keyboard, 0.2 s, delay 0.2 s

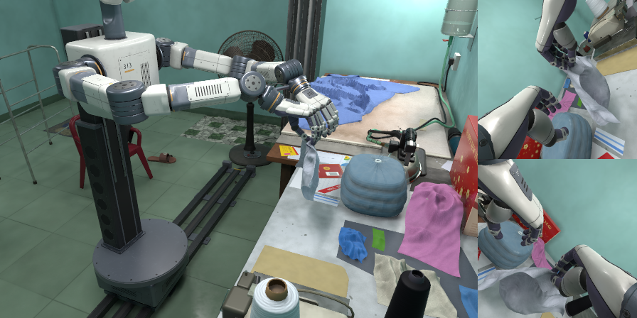R 199 433 914, 36 91 -19, 93 -37 -5, 0, tips 16 43 122, 20 57 125, 4 54 124, -12 51 122, -28 52 109. L 252 462 1034, 35 92 -18, -36 31 88, 39, tips 15 -20 124, 21 -74 126, 4 -74 125, -13 -75 121, -28 -77 109. Base. Camera 1484, 0 47 88, 100 0 0

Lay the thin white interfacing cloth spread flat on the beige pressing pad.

L> x1 B -5 51 1.6
